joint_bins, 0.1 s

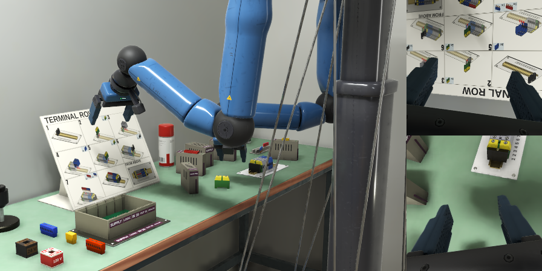R joints -45 -10 104 -43 -106 -78, 355 -148 90, 29 -62 -73, -91 -41 -1, 62. L joints 9 -1 125 19 -86 -24, 531 216 248, 63 -23 -74, 34 94 0, 94. Torso joints 677. Base. Camera -564 1248 490, 59 -79 -20, -80 -60 0

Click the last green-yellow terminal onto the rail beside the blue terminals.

120 133 121 127 127 130 168 128 128 128 128 128 128 255 128 128 128 128
